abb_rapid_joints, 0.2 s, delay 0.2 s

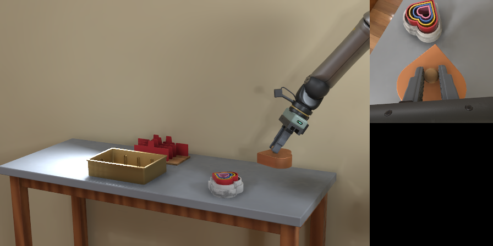R joints 39 24 20 116 -137 -26 -89, 560 -103 132, 47 28 -84, 51 -86 0, 21. Torso joints 483. Camera 31 1522 615, 45 -86 -23, -89 -45 -1
MoveAbsJ [38.9,24.5,20.4,116.2,-137.0,-26.1,-89.2], vmax, fine, tool0;
g_MoveTo 21.1;
Set_torso [482.7];

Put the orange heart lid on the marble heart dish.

MoveAbsJ [18.9,25.3,8.8,112.2,-139.4,-16.0,-63.1], vmax, fine, tool0;
g_MoveTo 15.0;
